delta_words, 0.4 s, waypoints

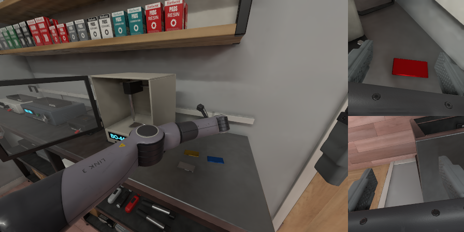R 247 122 88, 0 100 0, -92 0 39, 94. L 102 313 558, -36 51 78, 91 1 41, 94. Camera 357, 0 40 92, 100 0 0

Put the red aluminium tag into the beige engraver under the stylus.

R down 7 L down 8 cw 1
